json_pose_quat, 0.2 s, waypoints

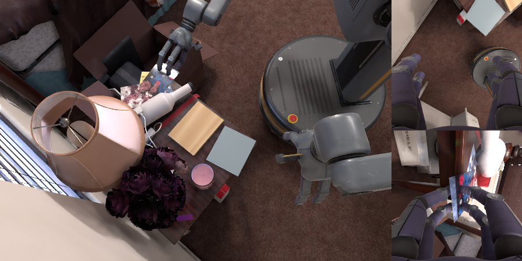R 740 -4 -3, 56 70 -45, 28 35 89, 11, tips 22 -13 176, 22 17 176, -22 17 176, -22 -15 176. L 361 500 278, 0 0 -100, 0 -100 0, 151, tips 22 88 176, 22 -88 176, -22 -88 176, -22 88 176. Camera 599 641 1072, 4 -32 -95, -99 8 -7
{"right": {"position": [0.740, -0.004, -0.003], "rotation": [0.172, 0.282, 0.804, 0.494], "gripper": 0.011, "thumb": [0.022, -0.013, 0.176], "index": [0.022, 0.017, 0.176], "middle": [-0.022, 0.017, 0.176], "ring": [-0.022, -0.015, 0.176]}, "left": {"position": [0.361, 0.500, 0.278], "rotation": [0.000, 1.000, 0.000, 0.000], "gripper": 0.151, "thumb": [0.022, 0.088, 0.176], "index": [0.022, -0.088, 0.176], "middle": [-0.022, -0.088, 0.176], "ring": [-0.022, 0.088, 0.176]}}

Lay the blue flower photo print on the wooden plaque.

{"right": {"position": [0.740, -0.005, 0.004], "rotation": [0.179, 0.277, 0.796, 0.508], "gripper": 0.005, "thumb": [0.022, -0.011, 0.176], "index": [0.022, 0.013, 0.176], "middle": [-0.022, 0.013, 0.176], "ring": [-0.022, -0.011, 0.176]}}
